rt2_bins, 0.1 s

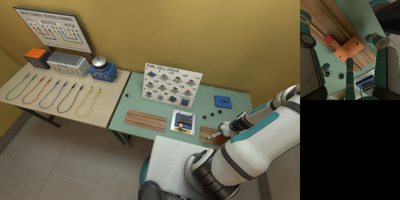R 348 -211 72, 0 2 -100, 8 100 2, 144, tips 0 -119 127, 69 -22 147, 68 94 130, 2 -4 136, -68 -22 147. Base. Camera 8 201 909, 50 13 -86, 25 -97 0

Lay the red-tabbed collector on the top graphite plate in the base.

0 128 128 126 128 127 130 23 128 128 128 128 128 128 128 128 128 128 128 128 128 128 128 128 128 128
